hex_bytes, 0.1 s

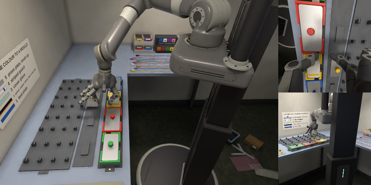R -162 627 763, -8 100 -2, -99 -9 -6, 35, tips 0 -30 176, 30 119 162, 0 28 178, -30 124 158. Base. Camera 712, 2 59 80, 100 -4 0

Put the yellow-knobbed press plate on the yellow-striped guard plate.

7088988138007F37FCC41800800800800800800800800800800800800800800800
